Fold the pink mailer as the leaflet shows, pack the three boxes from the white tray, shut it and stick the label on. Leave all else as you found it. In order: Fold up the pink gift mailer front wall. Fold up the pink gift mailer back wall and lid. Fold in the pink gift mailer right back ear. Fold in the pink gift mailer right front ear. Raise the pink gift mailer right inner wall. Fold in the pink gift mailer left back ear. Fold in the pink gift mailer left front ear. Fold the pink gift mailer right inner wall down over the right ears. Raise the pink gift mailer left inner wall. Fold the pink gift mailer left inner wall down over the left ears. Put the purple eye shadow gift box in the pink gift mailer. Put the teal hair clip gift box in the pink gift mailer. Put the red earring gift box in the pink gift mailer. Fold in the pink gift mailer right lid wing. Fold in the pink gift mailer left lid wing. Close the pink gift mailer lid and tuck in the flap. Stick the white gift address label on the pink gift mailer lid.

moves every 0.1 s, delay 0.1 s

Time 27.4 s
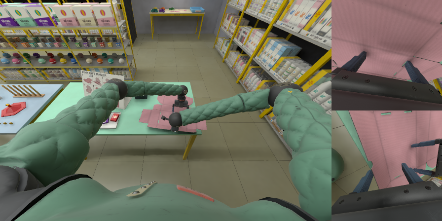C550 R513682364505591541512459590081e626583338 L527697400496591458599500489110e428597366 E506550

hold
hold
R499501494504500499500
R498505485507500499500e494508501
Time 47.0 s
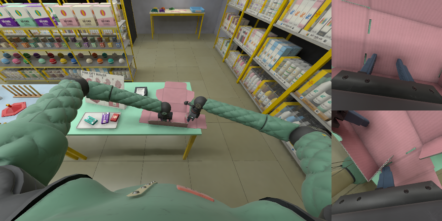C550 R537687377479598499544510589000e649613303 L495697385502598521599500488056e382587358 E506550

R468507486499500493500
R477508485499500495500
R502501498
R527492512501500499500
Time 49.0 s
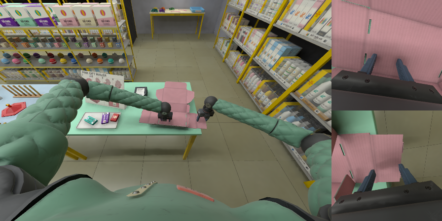C550 R570692381496600500600504508065e658612291 L495697385503598521599500488056e382587358 E506550

R500500499500501500515
R507503499500511501500
R513506499500519502500
R511505499500515502500
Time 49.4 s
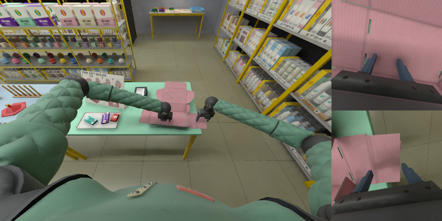C550 R574694381494600501599506491080e659613288 L495697385502598521599500488056e382587358 E506550

hold
R499499499500501500500
hold
R499499500
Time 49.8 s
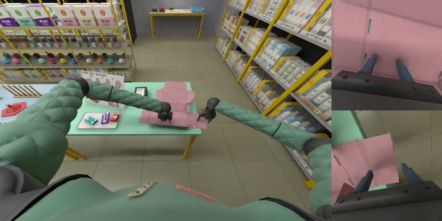C550 R574694381493600501599507488080e659614287 L495697385503598521599500488056e382587358 E506550

hold
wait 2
R496506499500500501500
R493512500500500502500
R488511500
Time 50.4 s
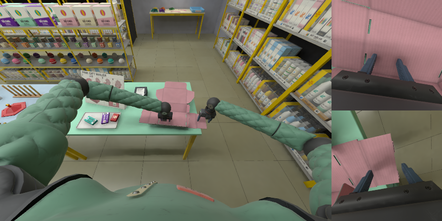C550 R573697381492600501599508489080e658615287 L495697385503598521599500488056e382587358 E506550

R486503502
R489499501
hold
R494495500
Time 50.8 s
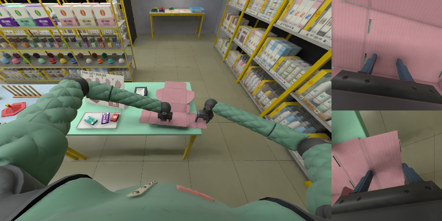C550 R570698382493600500599507488082e656617289 L495697385502598521599500488056e382587358 E506550

R494491500501499500500
R494488500
R493487500500500500500
R491486500500500499500
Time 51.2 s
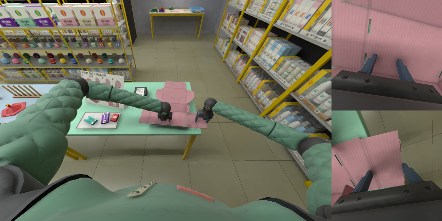C550 R570696382494600501599506489082e656616290 L495697385502598521599500488056e381587358 E506550

R489485500500499497500
R488485501500499497500e493497514
R487486501500500497500e492497515
R485486501
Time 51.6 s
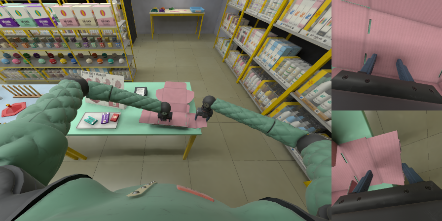C550 R568690382500600500599500489082e655614294 L495697385502598521599500488056e381587358 E506550

R484487501
R483488501
R484490501
R489494500
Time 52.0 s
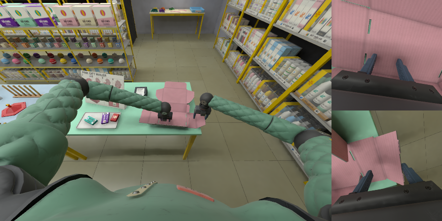C550 R563684383501600500599499488081e653613297 L495697385503598521599500488056e382587358 E506550

hold
hold
R498499499
R500499499
R510498498500499505500
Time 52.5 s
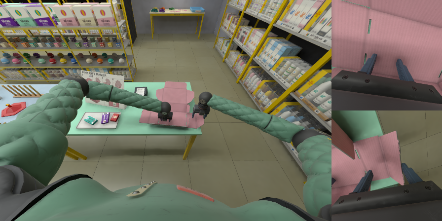C550 R562684383501600500599499489080e653613297 L495697385503598521599500488056e382587358 E506550

R521500496501500510500
R527512496502500512500
R525525496502500512500
R514529497501500510500
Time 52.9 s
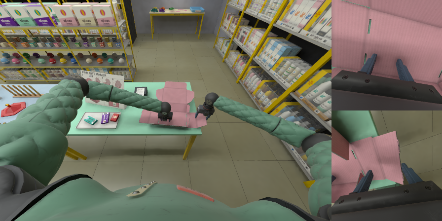C550 R571689381486599502598514489080e660613286 L495697385503598521599500488056e382587358 E506550

R503523499501500507500
R491510501
R487498501500500501496
R486487501500500499500e493499513
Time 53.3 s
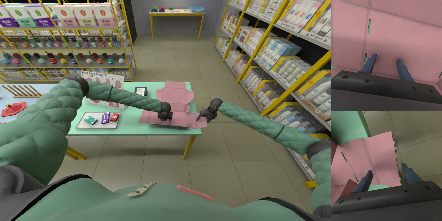C550 R571695381479598502597521489080e660616284 L495697385503598521599500488056e382587358 E506550

R488482501500500497490
R484482501500500496500
R480486501499500494479
R481489501499500492500
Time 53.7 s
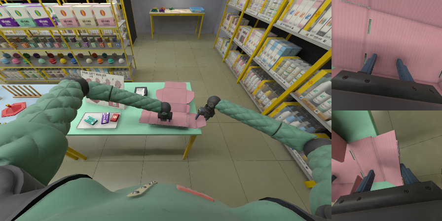C550 R565688382485599502598515489051e657614290 L495697385502598521599500488056e382587358 E506550

R484492501499500491471
R493493500499500490500
R499494499499500491471
R502496499499500494500
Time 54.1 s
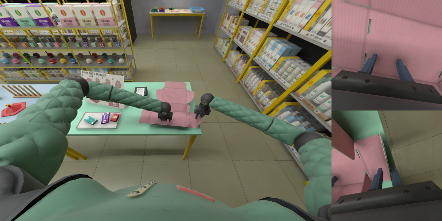C550 R562686382497600501599503489012e654614296 L495697385503598521599500488056e382587358 E506550

hold
hold
R500499499
hold
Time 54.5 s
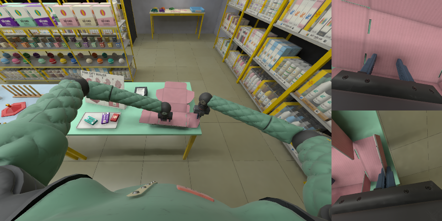C550 R562685382500600500599501489002e653614296 L495697385503598521599500488056e382587358 E506550

R499497499500500499500
R497490499500500496500
R494480500499500493500
R488472501499500491500
R483469502499500491500e483491529
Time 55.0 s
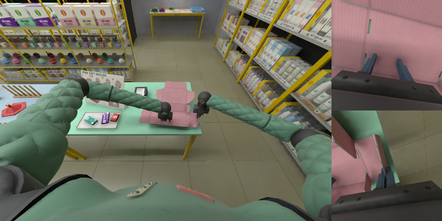C550 R560680382505600499599495489002e651613301 L495697385503598521599500487056e382587358 E506550

R477470502499500489500
R474473503499500487500
R469476503499500486500
R469480504499499488532e464490540
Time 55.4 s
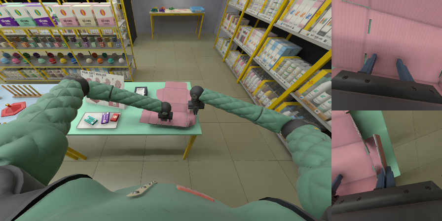C550 R549669383522597497597478489002e640610314 L496697385503598521599500487056e382586358 E506550

R482486502e481487525
R500489500501500500531
R506505497500501502500e501508494 L501498500500500499500
hold
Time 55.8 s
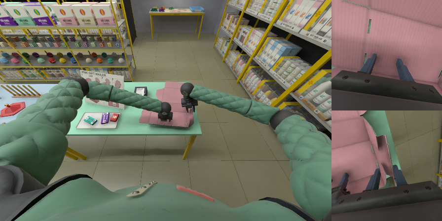C550 R546665384526596497596474489037e638608318 L496697384503598521599500487056e382586357 E506550

R498504498 L501499500
hold
hold
hold
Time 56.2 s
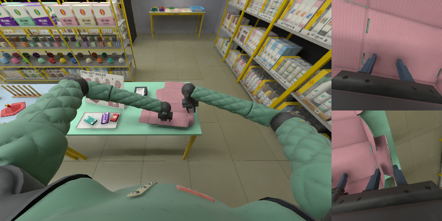C550 R545667383526597497596474489037e637609317 L496697384503598521599499487056e382586357 E506550

hold
hold
R508494497501500504503 L500502499
R517488495501500509500 L500504499
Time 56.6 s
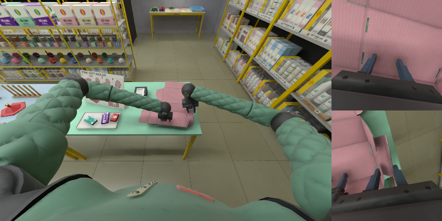C550 R545667383526597497596474489037e639609316 L496697384504598521599499487057e382586357 E506550

R526483494502501513500 L500505499
R524483494503501514506
R499492498506500510500 L500504499500500500500
R467503503509499506506
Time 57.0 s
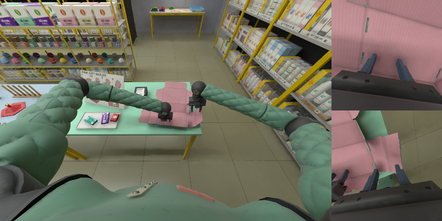C550 R553661382508600502599493487046e650607306 L495697385503598521599500487057e381587358 E506550

R447510506510499503500e471518519
R445513507510500502504e469518520
R452518506510500502500
R461527503509500501500
